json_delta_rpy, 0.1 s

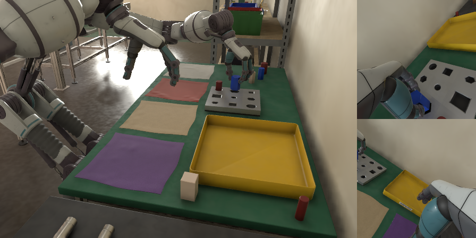R 584 -302 1036, 0 0 -100, 100 0 0, 119, tips 21 -13 152, 30 130 154, 6 130 155. L 820 155 890, -1 -2 -100, -89 45 0, 29, tips 22 -31 153, 29 -82 155, 5 -79 154. Base. Camera 840 -1034 1303, -20 86 -47, 97 23 0

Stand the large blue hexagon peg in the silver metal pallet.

{"left": {"position": {"x": 0.0, "y": 0.2, "z": -1.0}, "rotation": {"roll": 0.5, "pitch": 0.1, "yaw": 0.5}, "grip": 0.12}}
